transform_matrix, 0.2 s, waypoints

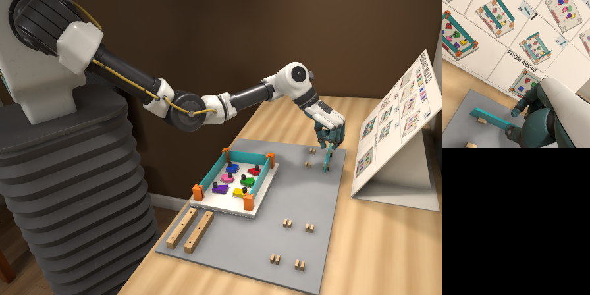R 582 -431 65, 0 0 -100, 40 -92 0, 5, tips 15 33 125, 16 62 125, 7 44 74, -10 40 66, -21 40 59. Base. Camera -124 -945 559, 48 73 -49, 80 -59 -10
matrix: 0.915 0.403 -0.001 0.582 0.403 -0.915 -0.002 -0.431 -0.001 0.002 -1.000 0.065; gripper: 0.005; thumb: 0.015 0.033 0.125; index: 0.016 0.062 0.125; middle: 0.007 0.044 0.074; ring: -0.010 0.040 0.066; little: -0.021 0.040 0.059
base: 0.000 0.000 0.000

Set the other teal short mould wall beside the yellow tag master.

matrix: 0.915 0.404 0.004 0.581 0.405 -0.915 -0.003 -0.431 0.002 0.004 -1.000 0.045; ring: -0.010 0.041 0.066; little: -0.021 0.039 0.059
